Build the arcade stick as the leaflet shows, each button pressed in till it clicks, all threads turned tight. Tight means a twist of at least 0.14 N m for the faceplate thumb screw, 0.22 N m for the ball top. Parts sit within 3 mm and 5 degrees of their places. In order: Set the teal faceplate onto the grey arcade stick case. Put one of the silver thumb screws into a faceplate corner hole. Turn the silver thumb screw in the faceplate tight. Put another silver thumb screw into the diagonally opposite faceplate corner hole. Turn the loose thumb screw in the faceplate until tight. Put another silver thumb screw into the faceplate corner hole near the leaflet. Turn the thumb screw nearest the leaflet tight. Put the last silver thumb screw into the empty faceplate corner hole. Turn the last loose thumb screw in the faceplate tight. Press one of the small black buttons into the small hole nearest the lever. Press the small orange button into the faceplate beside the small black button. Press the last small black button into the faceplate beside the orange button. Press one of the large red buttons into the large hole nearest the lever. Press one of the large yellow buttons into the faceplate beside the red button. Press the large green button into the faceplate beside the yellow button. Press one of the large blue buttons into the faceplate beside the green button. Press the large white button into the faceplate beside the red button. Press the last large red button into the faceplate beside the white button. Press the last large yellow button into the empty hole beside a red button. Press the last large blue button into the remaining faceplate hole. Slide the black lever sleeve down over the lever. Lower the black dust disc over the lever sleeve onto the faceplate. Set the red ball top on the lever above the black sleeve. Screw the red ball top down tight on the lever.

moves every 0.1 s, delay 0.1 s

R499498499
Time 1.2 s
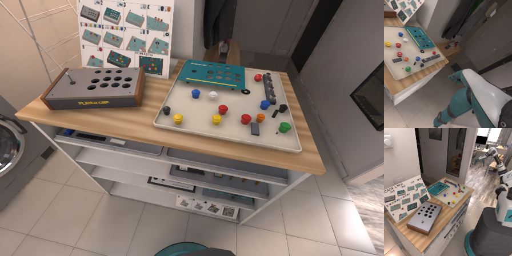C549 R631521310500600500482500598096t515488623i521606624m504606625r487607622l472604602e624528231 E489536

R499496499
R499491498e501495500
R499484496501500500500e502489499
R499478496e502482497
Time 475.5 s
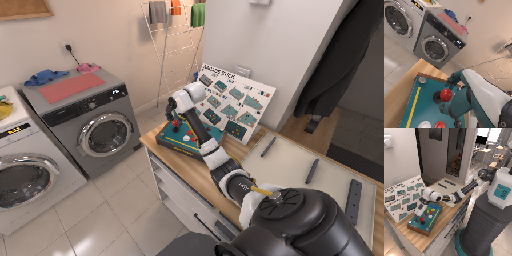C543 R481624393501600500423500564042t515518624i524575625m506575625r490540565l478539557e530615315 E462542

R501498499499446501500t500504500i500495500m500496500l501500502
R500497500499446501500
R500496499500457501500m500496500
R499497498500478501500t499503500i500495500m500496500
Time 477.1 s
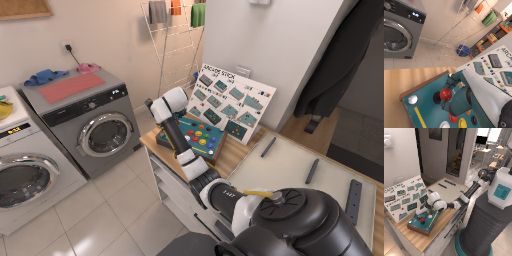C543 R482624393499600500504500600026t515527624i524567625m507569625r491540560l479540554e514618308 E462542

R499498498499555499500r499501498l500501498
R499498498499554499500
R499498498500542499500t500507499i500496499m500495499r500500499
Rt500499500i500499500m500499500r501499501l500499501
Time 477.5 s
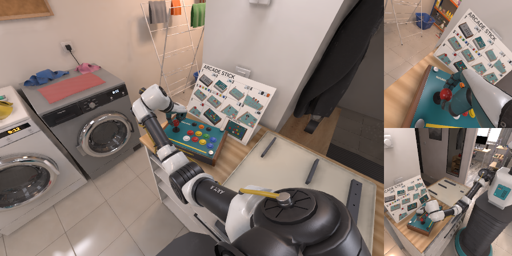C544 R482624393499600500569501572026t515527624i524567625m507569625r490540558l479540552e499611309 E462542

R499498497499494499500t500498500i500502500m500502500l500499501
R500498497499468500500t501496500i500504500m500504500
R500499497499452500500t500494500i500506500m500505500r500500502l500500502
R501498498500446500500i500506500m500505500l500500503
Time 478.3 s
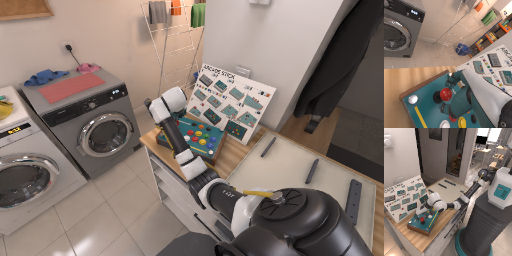C543 R482624393501600500487501599042t515519624i524576625m507575625r490540563l479539557e512618308 E462542

R500498499500445501500r500500502
R500498499500445501500l500500501
R500497499500446501500l500500501
R501497499499445501500l500500501
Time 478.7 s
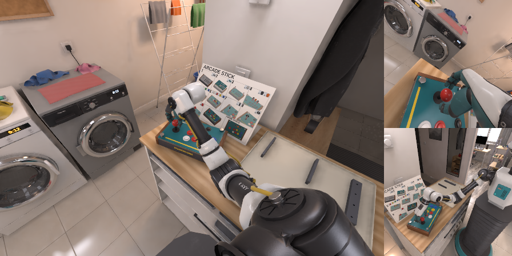C543 R481624393501600500423501564041t515519625i524575625m507575625r490540565l479539558e530615315 E462542

R501498499499445501500t500506500i500496500m499495500
R500497500499445501500
R499497499499458501500t500506500i500496500m500495500
Rt500505500i500496500m500495500
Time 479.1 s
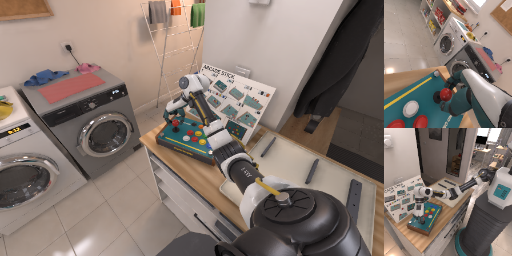C544 R482624393501600500400501496033t515523625i524572625m506571625r490540566l478539559e532604325 E462542

R500498498500507500500t500501499i500496500m500496500
R501498499500532500500t500502499i500498500m500499500
R501498498500548500500t500507498m500499499
R500498498501554500500t501514497i499497499m500495498r500500497l501501498
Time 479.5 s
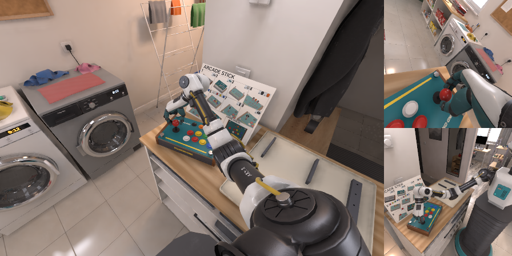C544 R482624393501600500401501512030t515524624i524569625m506569626r490540566l478539559e532604326 E462542

R499498498501555500500t502518496i499493498m500491497l501501497
R498498498501555500500i499492498r500500497
R498498498500555500500t503516496i499492498r500500497l501500498
R498498498500555500500m499491497r500500497l500500498
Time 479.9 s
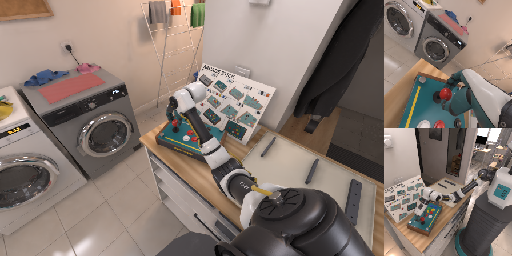C543 R482624393500600500435500576027t514526624i524568625m507569625r490540563l479540556e531615316 E462542

R498498498500556500500l500500498
R498497498501555499500t504516496r500500497l500500498
R499498498500554498500
R498497498500554498500r500501497l500501498
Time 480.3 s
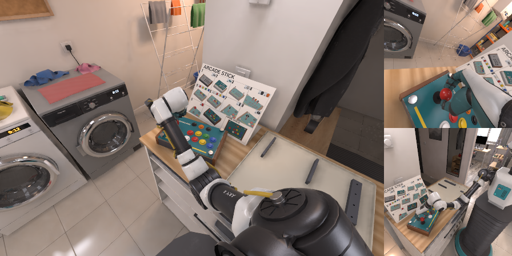C543 R482624393499600500504500600027t514526624i523569625m506568625r490540559l479540554e514618308 E462542

R498497498500555499500
R498497499500555499500
R499497498500544499500r499501499l500501499
R499497498500524499500
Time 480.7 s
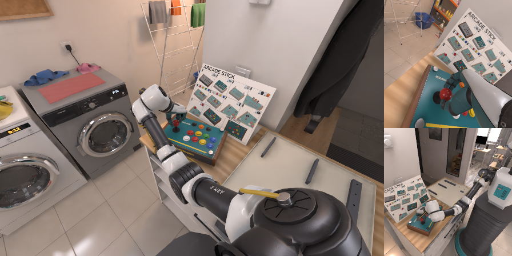C543 R482624393499600500570501572027t515526624i523569625m506568625r490541557l478541552e499611309 E462542

hold
Rt502514497m500492497r500501499l500501499
Rt501510498i499494499m500494498
Rt501508498i500495499m500495498
R499497498500498500500t500503500i500498500m500498500l500499500
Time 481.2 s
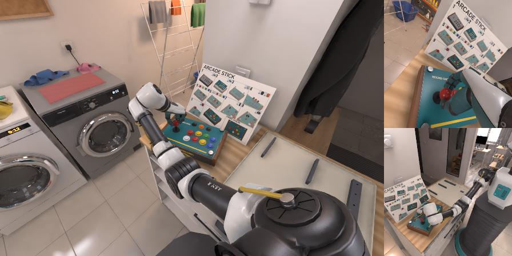C544 R482624393500600500578500562027t515527624i523569625m506568625r490542556l478542551e495607311 E462542

R499497498500493500500t500499500i500501500m500501500r500499501l500499501
R499498498500476500500t500497500i500503500m500503500
R500498498500459500500t500495500i500504500m500504500
R501499498500448500500t500493500i500506500m500505500r500500503l501498502
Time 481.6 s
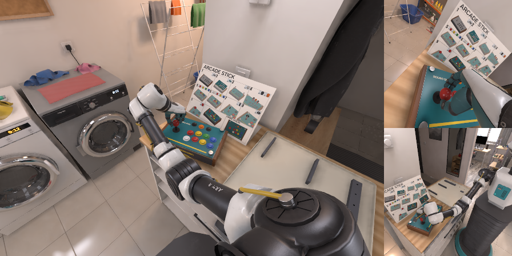C543 R482624393500600500570501571031t515525624i524572626m506571626r490541557l478541552e497609309 E462542

R501498499500445500500i500503500m500504499r500499503l501498503
R501499499501445500500r500501505l501499506
R501498499501446500500m501500500r500499506
R500498499500446500500l500500503
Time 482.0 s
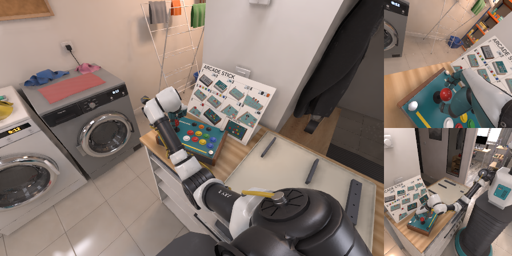C543 R482624393500600500505500600042t515519624i524576626m506576625r490541560l478539555e510618308 E462542

R500498499500445501500l500500502
R500499499499445501500r500500502
R501498499499445501500
R501497499499445501500l501500501
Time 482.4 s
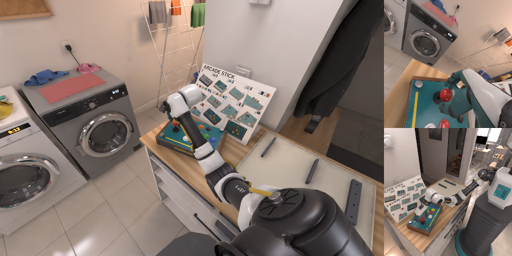C543 R482624393501600500437500577042t515518624i524576626m507575626r490540565l478539559e529616314 E462542

R501498499499445501500t500505500i500495500m500494500
R501498499499445501500
R500498499499449501500i500495500m500494500
R500497499500468501500t500504500i500494500m500495500
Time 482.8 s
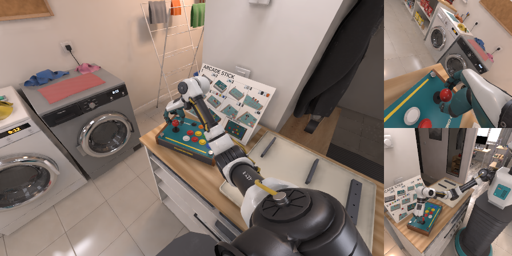C543 R482624393501600500401501514035t515522624i524572626m507571626r490540566l479539559e533606324 E462542

R499497498500492501500t499504500
R501498498500521500500t500504499i500498499m500498499
R501498498500542500500t500510498i499498499m499496498r500500497l500500498
R500498498500552500500t502514496i499495498m499494497
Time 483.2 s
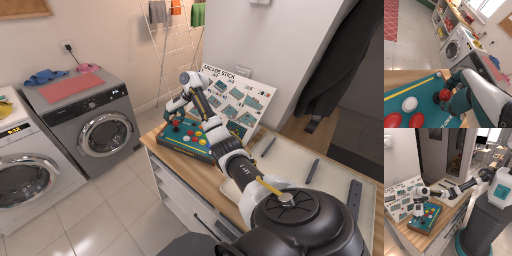C544 R482624393500600500400500496029t515523625i524568626m507568626r490540566l479539559e531602326 E462542

R499498498500555500500t503515496i499493498m499492497r500500497l501500497
R499498498500555500500r500500497l501500497
R499497498501555500500t503516496i499491498m500490497r500500497
R499497498501556499500r500500497l500500498
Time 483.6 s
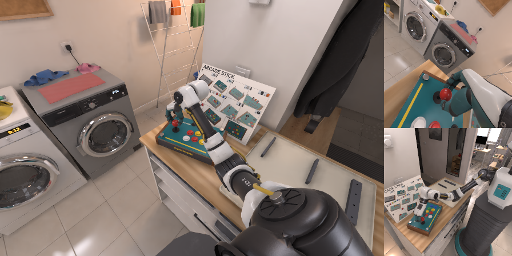C544 R482624393500600499422500562027t514526624i524568625m506568625r490540563l479539556e533613317 E462542

R498497498500556499500r500500497l500500498
R498497497500556499500
R499497497500556499500t504516496i499492498r500501497l500501498
R499497497500555499500
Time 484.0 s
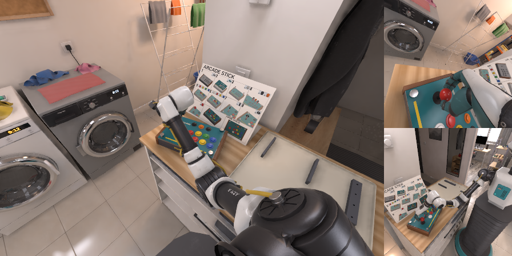C544 R482624393499600499485500599027t514526624i524568625m506567625r490540559l479539554e516618308 E462542

R498497498500555499500
R498497498500555499500r499501499l500501499
R498497498500551499500t502512497i499493498m500493497
R498497498500533499500t501504499i500498499m500497499r500500499
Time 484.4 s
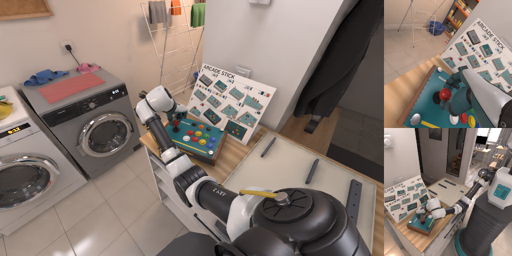C543 R482624393499600500556501583027t515526624i524568625m506567625r490541557l479541552e500612308 E462542

R498497498500509499500t500499500i500501500m500501500r501499500l500499501
R499497498500480500500t500497500i500503500m500503500
R499498498499459500500t501495500i500505500m500505500
R500498498500447500500t500493500i500506500m500507499r500499502l500500502
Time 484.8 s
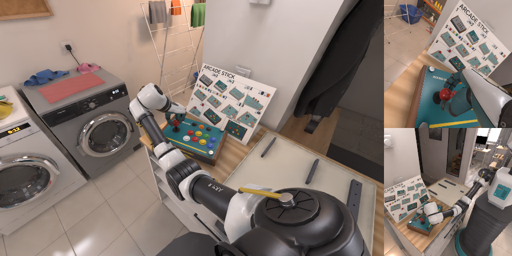C544 R482624393499600500571500571030t515524624i524570625m506570626r491540557l478540552e497609309 E462542

R500498498500445500500t500495500i500504500m500506499r499501505l500500503
R501498498500445500500m500503500r499500505
R500498499500445500500r500499504
R500498499500445500500m500499500r500499503l500500502
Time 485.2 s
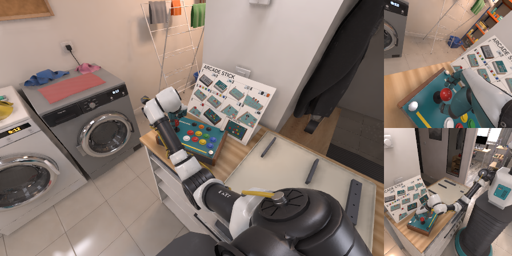C543 R482624393500600499506501600042t515518624i524575625m506577625r490541561l478540555e510618308 E462542

R500498499500446501500m500499500r500500502
R501498499500445501500r500500502
R501498499500445501500r500500502l500500502
R501498499499446501500r500500502
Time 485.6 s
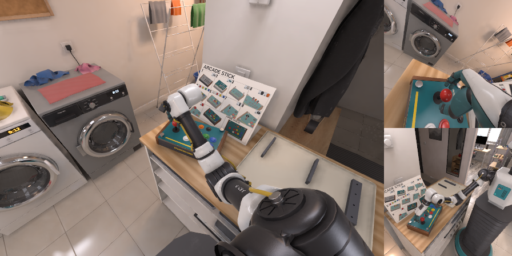C543 R482624393501600500436500577042t515518624i524575625m506576625r490540564l478540557e529616314 E462542

R500498499499446501500t500504500i500496500m500495500r500501501l501499502
R500497499499446501500
R500497499499449501500t500504500i500496500m500495500
R500497499499468501500t500504500i500496500m500495500
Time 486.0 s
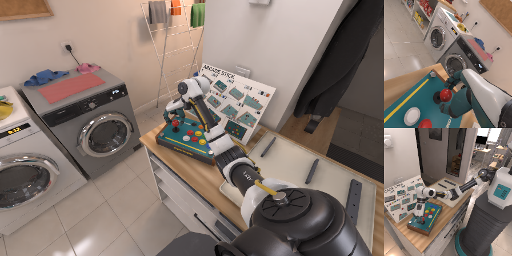C543 R481624393501600500401501514037t515521624i524573625m506572625r490540566l479539559e533606324 E462542

R500498499500491501500i500496500m500495500
R501498498500520500500t500498500i500496500
R501498498500541499500t500502500i499500500m500500499
R500498497500552500500t501508499i499499500m500498499r500500498l500500498
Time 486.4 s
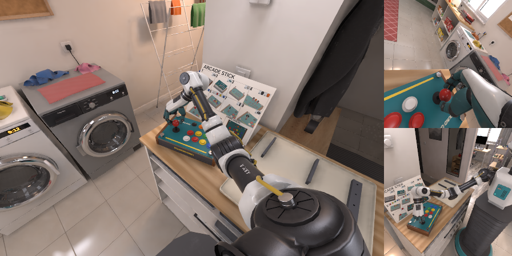C544 R482624393500600500400500496030t515522624i524568625m506567625r490540566l479539559e531602327 E462542

R500498498501555500500t501515497i499496499m500494498r500500497
R499498498501555500500t501515496i499494498m499492497l501500497
R499499499500555500500t501515496i499491498m499489497r500500497
R499499499500555500500r500500497l501501498
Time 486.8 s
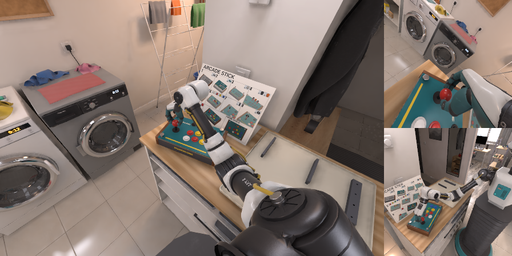C543 R482624393500600500422500563027t515526624i523568625m506569625r490540563l479539557e533614317 E462542

R499498498500555499500l500500498
R499498498500555499500r500500497l500500498
R499498498500555499500l500500498
R499498498500555499500
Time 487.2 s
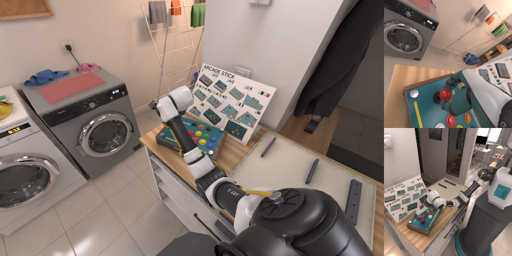C543 R482624393499600500485500599026t515526624i523567625m506568625r491540561l479539555e516618308 E462542

R499498498499555498500t502515496i499493498r500501497l500501498
R499498498499555498500
R499498497499551499500
R499498497500534499500r499501499l500501499
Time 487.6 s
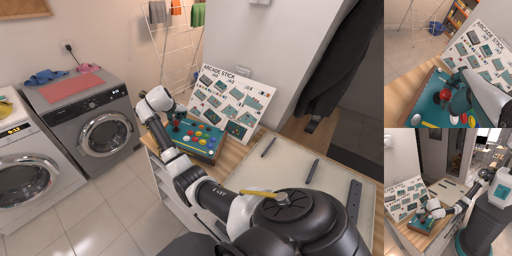C543 R482624393499600500556500583026t515526624i523567625m506568625r491541557l479540552e500612308 E462542

R499498497500515499500
hold
Rr500502499l500501499
hold
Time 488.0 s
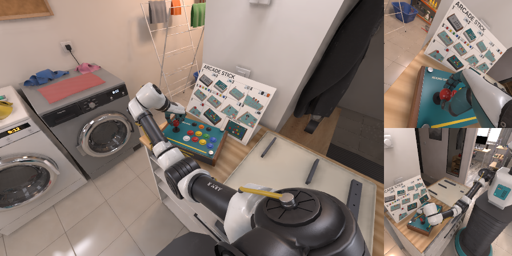C544 R482624393500600501579499562026t515527624i524567625m506568625r490542557l478541552e495607310 E462542

R499498498499499500500t500507498i499496499m500495498r500501500
R498498498499497500500t499500500i500499500m500499500r500499501l500499501
R498498498499485500500t500498500i500502500m500502500
R498498498499466500500t500496500i500504500m500504500
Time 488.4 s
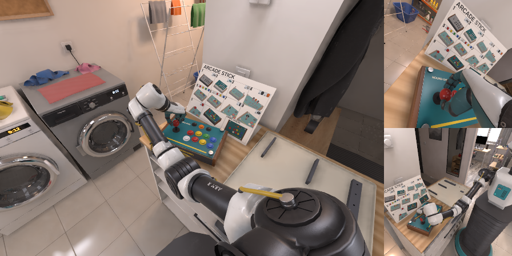C544 R482624393500600501577499564028t515526624i524568625m506569626r490542557l478542551e495607311 E462542

R499499498499452500500t500493500i500506500m500507499r500499502l500500501
R499499498500446500500i500506500m501506499r500497503l501498503
R500498498500446500500i500504500m501503500r500499506l501498504
R500498498500446500500i500501500
